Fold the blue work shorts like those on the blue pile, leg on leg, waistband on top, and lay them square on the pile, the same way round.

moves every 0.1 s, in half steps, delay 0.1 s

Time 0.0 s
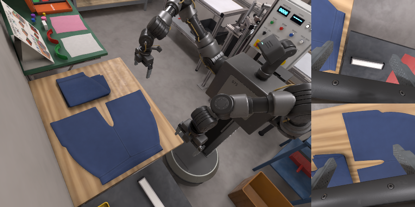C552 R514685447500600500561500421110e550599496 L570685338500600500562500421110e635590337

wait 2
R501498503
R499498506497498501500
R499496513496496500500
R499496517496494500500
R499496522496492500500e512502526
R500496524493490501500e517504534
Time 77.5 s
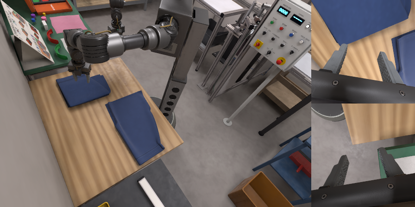C552 R462714537501600501426501433059e458607588 L437714427500600500600500506059e472617391

R500500500 B500500578
B500500574
L500500500 B500500568
B500500559
L501498503 B500500550
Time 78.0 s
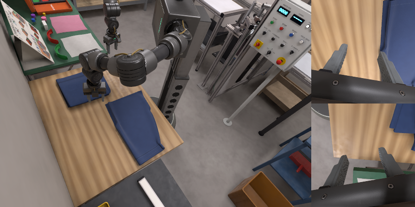C552 R461714513501600501443501418059e444607559 L461714400500600500596500528059e507617372

R500500504 B500500537
B500500523
L496500505
R497500505
hold
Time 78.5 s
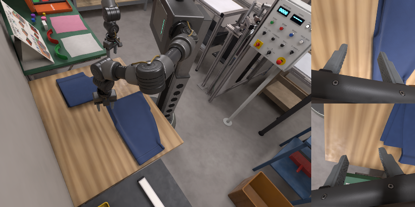C552 R461714506501600501449501414059e441607550 L470714393500600500593500536059e518617369

L499498502
hold
hold
hold
hold
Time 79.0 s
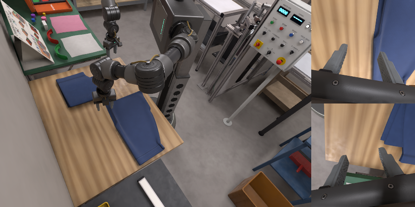C552 R461714506500600501449501414059e441607550 L470714393500600500594500535059e518617369

hold
R498498508500502500500 L511504494500492500500
R498496514 L523510489500484500500
R498494519500504500500 L533514482503478499500
R499492522500506500500 L533514482503476499500
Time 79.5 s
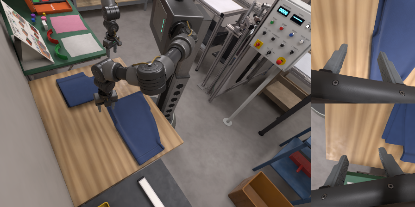C552 R461713509501600501447501415059e441606552 L474716391500600501589499546059e522618367

R497492525500506500500 L535516481503474499500
R495494524500504500500 L535518481502474501497
R494494526500506500500 L539518478503472499500
R496492527500506500500 L541518477503470499500
R495490529500506500500 L544518477503470499500
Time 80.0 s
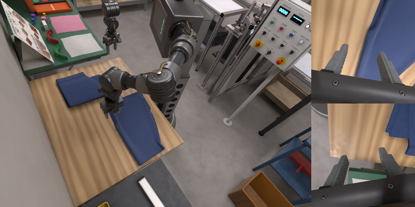C552 R460711516501600501443501418059e439605559 L484720386500600503575498566056e532622362

R495492531500506500500 L545520475501468498500
R494492532500506500500 L548522474501468498500
R494492532500508500500 L547522476503466499497
R495490533500508500500 L548522474503464499500
R495490533500508500500 L548522472502464501500
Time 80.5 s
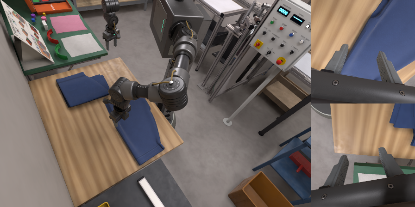C552 R458709524500600500438501422059e439603568 L496726379500600505552496585053e545626359

R495490533500506500500 L551522471502464501500
R495490535500506500500 L553524472503462499500
R495490535500508500500e503488530 L551524471503462499500
R493490534500508500500 L551524471503462499497
R495490535500508500500 L551522471503464499500
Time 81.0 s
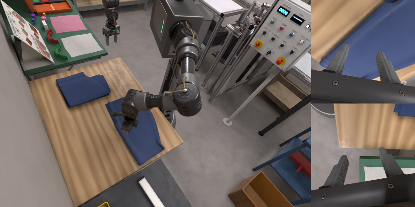C552 R457707532500600500433500426059e439600577 L509732371499600507521493598050e559630357

R495490535500508500500 L551524471503464499500
R495490535500508500500 L548522472503464499500
R493490534500506500500 L551522471503462499500
R493492534500506500500 L548522472502464501500
R495492533500506500500 L548522472502466501497
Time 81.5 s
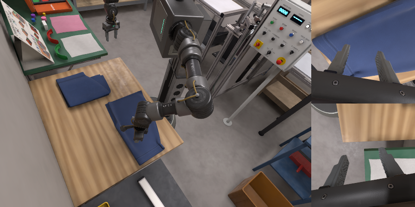C552 R455704541500600500429500430059e440599587 L521738364496600509490491599050e572632358

R496490531500508500500 L548522474503466499500
R495490531500508500500 L545520475503466499500
R495492529500506500500 L542520476503468499500
R496494527500506500500 L542518476503470499500
R496492527500506500500 L541518477501472498500
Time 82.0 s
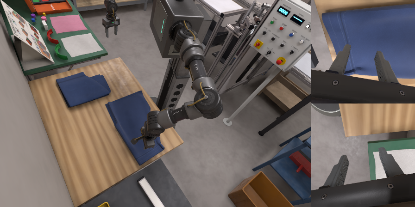C552 R455702548500600499425500434059e442597596 L531742358495599510465489593047e581633359

R494492526502506501500 L539518478500472500497
R495492524502506501500 L533516480502474501497
R496494522 L533514480502476501500
R497494521500504500500e506506534 L530514483501478498500
R496496518500504500500e504514529 L527512484501480498500
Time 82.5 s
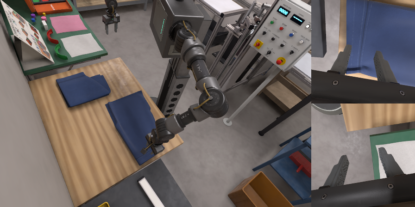C552 R453700554500600500422500437059e444597604 L540747353493599510445488582044e586633360

R499498511 L515506492500488500500
L506502496
R500500500
hold
hold
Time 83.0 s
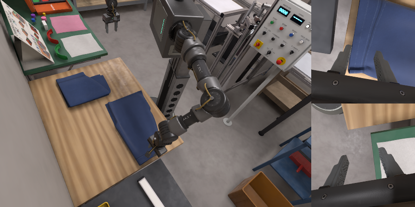C552 R453700555500600500421500438059e444598606 L542748352493599509440488579044e587633360

L500504500
L500510500
L500518500
L500520500
L501522498
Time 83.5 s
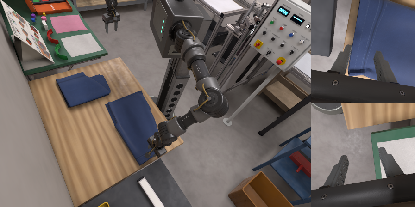C552 R453700555500600500421500438059e444598606 L542751352493599509440488579044e584634360

L501522498
L500524500502500501500
L499524502
L500524500
L502524501
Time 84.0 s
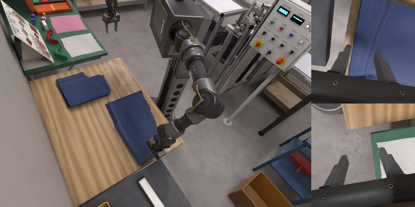C552 R453700555500600500421500438059e444598606 L542757351493599510441487579044e579635359

L500522500
L500520500e487514500
L500516500e491514500
L502514501
L500508500
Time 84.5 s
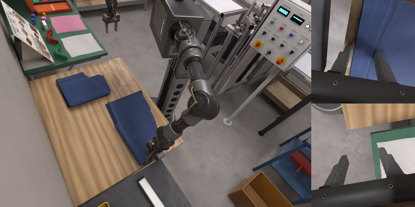C552 R453700555500600500421500438059e444598606 L542762351493599510440487579044e576638358

hold
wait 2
L500504500502500501496
hold
L500504500504500502500
L499504502504500502500
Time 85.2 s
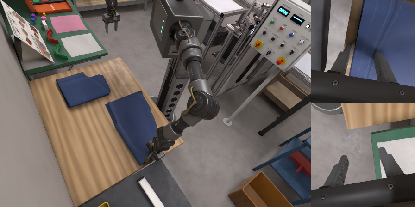C552 R453700555500600500421500438059e444598606 L542762351492599511440487579041e576638358

L500504500504500502497
L500504500505500504500
L500504500505500504497
L500506500505500503500
L499506502505500503497
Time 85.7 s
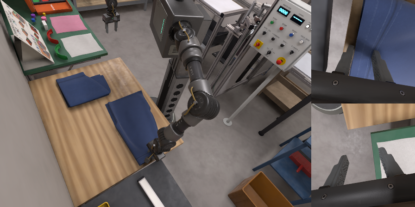C552 R453700555500600500421500438059e444598606 L542762351490599513441483579035e576638358

L499506502506500505500
L496506503506500505497
hold
L496506505504500502497
hold
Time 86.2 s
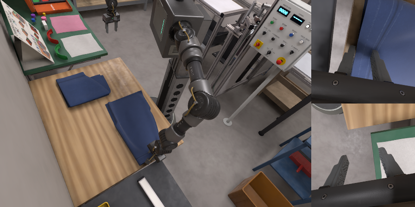C552 R453700555500600500421500438059e444598606 L543761351488598516441480578028e576638358

L496506505504500502497
hold
L496506503502500501497
hold
L497506501502500501497
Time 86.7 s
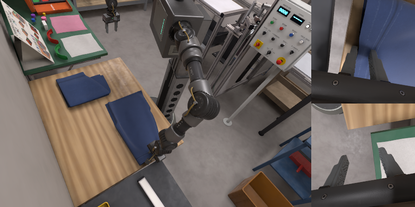C552 R453700555500600500421500438059e444598606 L542762351488598517441479578023e576638358

hold
L499504502502500501497
hold
L499504502502500501497
hold
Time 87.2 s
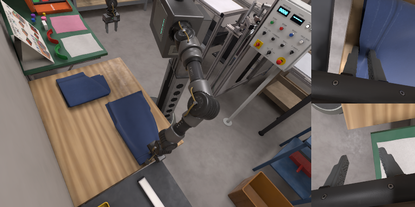C552 R453700555500600500421500438059e444598606 L542762351487598517441479578017e576638358

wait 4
L500500500
hold
hold
L500502500
hold
L500502500496500498500
L500504500492500494500
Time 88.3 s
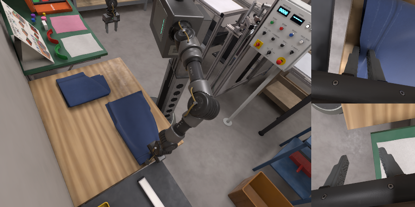C552 R453700555500600500421500438059e444598606 L542762351487598517441479578017e576638358

L500506500488500492497
hold
hold
L500506500500500500497
hold
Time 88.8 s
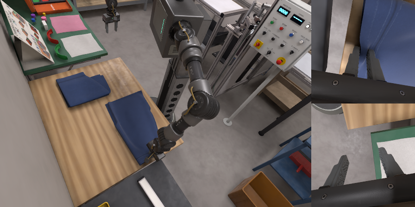C552 R453700555500600500421500438059e444598606 L542762351490599512441485579014e576638358

L500506500500500500497
hold
L500506500498500499497
hold
L500506500501500498497
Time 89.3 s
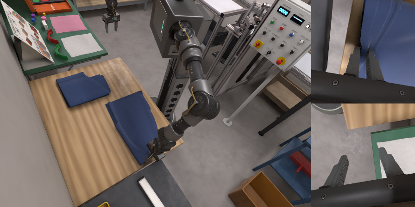C552 R453700555500600500421500438059e444598606 L542762351490599512440485579013e576638358

hold
L498506499500500500497
L500502500
L500494500
L500486500498500499500
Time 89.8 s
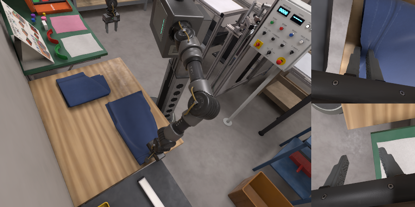C552 R453700555500600500421500438059e444598606 L542761351490599512440485579012e577638358

L500478500497500496497
L500472500
L501468498496500498500
L502466501
L502466501497500496500
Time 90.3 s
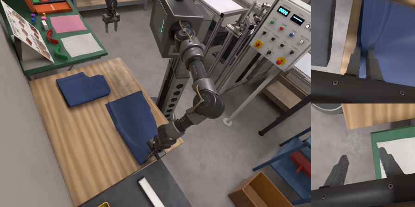C552 R453700555500600500421500438059e444598606 L542754351492599510440487579012e582634359

L500464500
L498462499497500496500
L500462500
L499462502496500498500
L499462502496500498500
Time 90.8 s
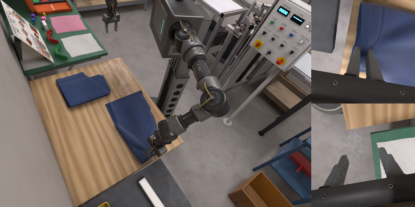C552 R453700555500600500421500438059e444598606 L542745351494600507440491579012e588631360

L498464504497500496500
L497464505497500496500
L496466505497500496500
L495468506497500496500
L495470506496500498500
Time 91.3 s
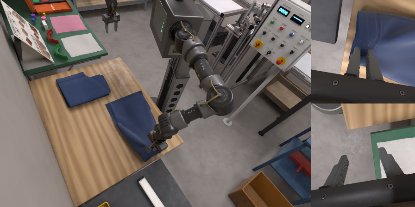C552 R453700555500600500421500438059e444598606 L541736352497600504440494580012e592630362

L496472505496500498500
L497476505
L498482504499500497500
L499490502
hold
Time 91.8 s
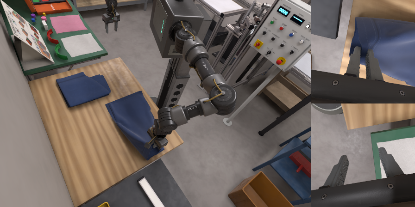C552 R453700555500600500421500438059e444598606 L541730353498600503440497580012e593629362

hold
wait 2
L500508500
L500518500
L500526500
L500528500
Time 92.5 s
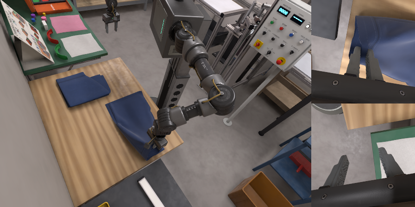C552 R453700555500600500421500438059e444598606 L541734353498600503440497580012e591629361

L500530500501500503500
L502532501
L502534501
L501538498
L501538498
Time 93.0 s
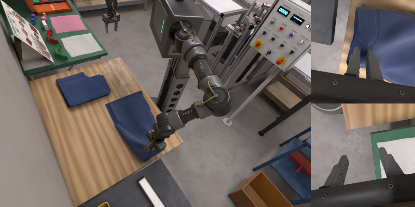C552 R453700555500600500421500438059e444598606 L541742353497600503440496580012e587631360

L501538498502500501500
L501538498
L504538497
L504536497
L504534497
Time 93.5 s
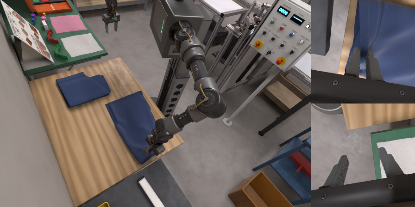C552 R453700555500600500421500438059e444598606 L541752353497600504440495580012e581634359

L502530496
L503528495
L504526495
L504522497500500500516
hold
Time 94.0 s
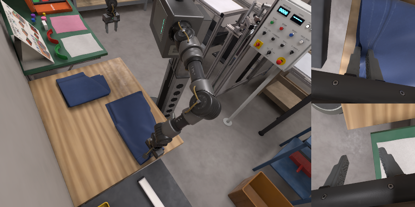C552 R453700555500600500421500438059e444598606 L542759352497600504440495580012e577637359

hold
hold
L500496500500500500504
L498492504498500499500
L497488507498500499505
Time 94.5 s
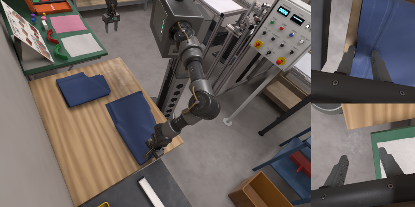C552 R453700555500600500421500438059e444598606 L542759352497600504440496580037e577637358

L496484509498500499500
L497480512498500499506
L496478514496500498500
L498478514496500498505
L496480514497500496500
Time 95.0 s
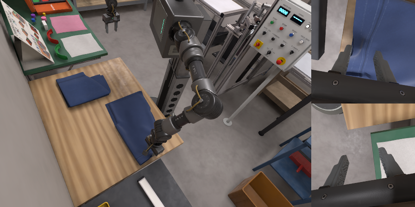C552 R453700555500600500421500438059e444598606 L541754355498600501440498580048e580635359

L495480511497500496504
L495482511
L498486508
L499492506
hold
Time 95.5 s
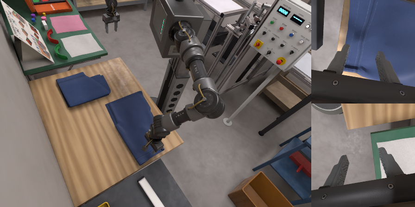C552 R453700555500600500421500438059e444598606 L540750357500600500440500580052e581634359

hold
hold
L496506503
L496512505498500499503
L495516506
L497518505
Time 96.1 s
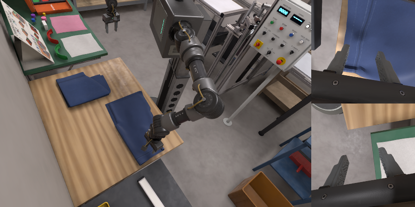C552 R453700555500600500421500438059e444598606 L540752358500600499440501580052e579635359

L497520505
L498520504500500500504
L498522504
L499522502
L499522502
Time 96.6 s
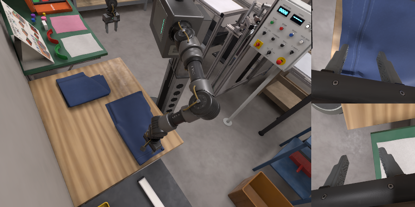C552 R453700555500600500421500438059e444598606 L539757359500600500440501580056e575638358

L498520499
L500518500
L500514500
L500508500
hold
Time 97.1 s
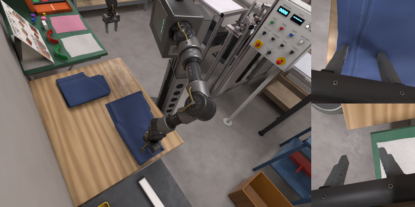C552 R453700555500600500421500438059e444598606 L539761359500600499440501580056e573640358

hold
hold
L500504500502500501496
hold
L500506500502500501496
hold
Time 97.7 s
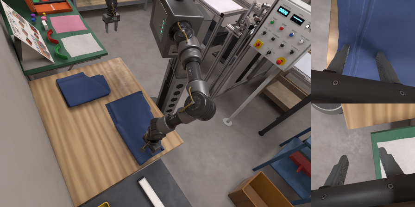C552 R453700555500600500421500438059e444598606 L539761359500600499440501580052e573640358

L500504500502500501495
hold
hold
hold
L499506502500500500496
hold
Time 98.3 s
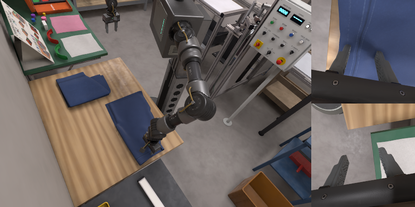C552 R453700555500600500421500438059e444598606 L539761359501600499440501580044e573640358

hold
hold
L499504502502500501495
hold
hold
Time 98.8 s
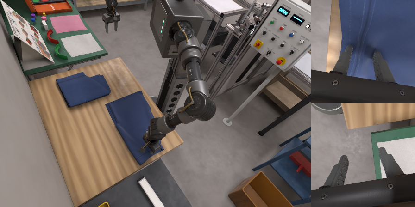C552 R453700555500600500421500438059e444598606 L539761359501600499440501580040e573640358

hold
L500504500502500501496
hold
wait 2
L500506500502500501495
hold
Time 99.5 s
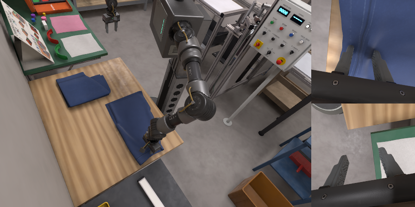C552 R453700555500600500421500438059e444598606 L539761359500600499440501580032e573640358

hold
hold
L499506502500500500495
hold
hold
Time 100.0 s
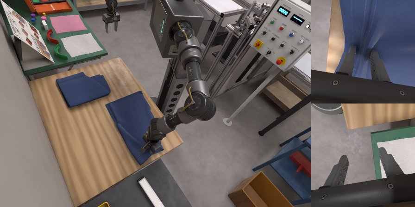C552 R453700555500600500421500438059e444598606 L539761359500600499439501580028e573640358

hold
L499506502502502501496
Le492498498
hold
hold
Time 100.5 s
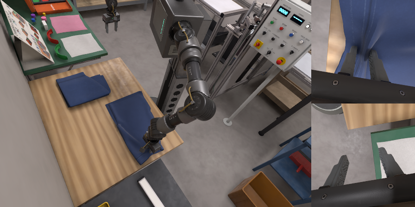C552 R453700555500600500421500438059e444598606 L539761359500600499440501580025e572639358

L500506500502500501495
hold
hold
hold
L500506500500500500495
hold
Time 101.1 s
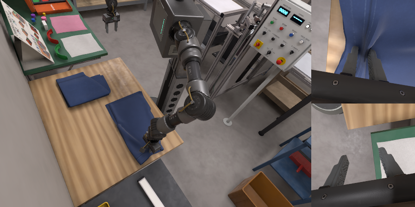C552 R453700555500600500421500438059e444598606 L539761359500600499440501580016e573639358

hold
hold
L500506500502500501494
hold
L500506500502500501496
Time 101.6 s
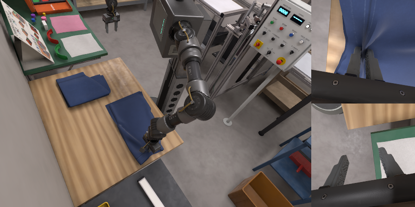C552 R453700555500600500421500438059e444598606 L539761359500600499440501580011e573639358

hold
L503506499501500498497
hold
hold
hold
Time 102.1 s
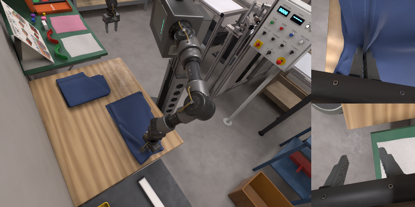C552 R453700555500600500421500438059e444598606 L539761359500600500440500580004e572639358

hold
L504506497500500500504
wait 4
L503496499
L500488500
L500478500498498499500
L499472502
L497466505496500498500
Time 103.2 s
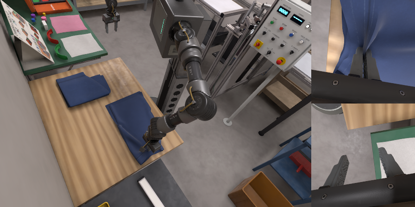C552 R453700555500600500421500438059e444598606 L539757359500600499440501580004e575637358

L497466505
L496466503
L498470504499500497500
L498472504
L496476503
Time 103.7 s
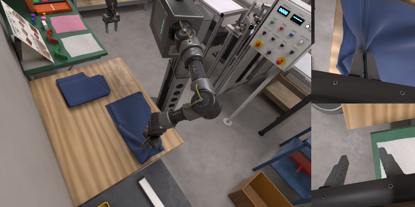C552 R453700555500600500421500438059e444598606 L538750360502600497440503580004e579635359

hold
L500496500
hold
hold
hold
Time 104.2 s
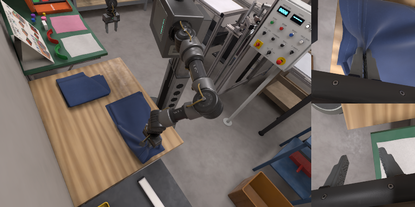C552 R453700555500600500421500438059e444598606 L538748360502600497440503580004e580634359

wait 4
L498504504
L497510507
L493514510
L491516509502500501500
L491518509
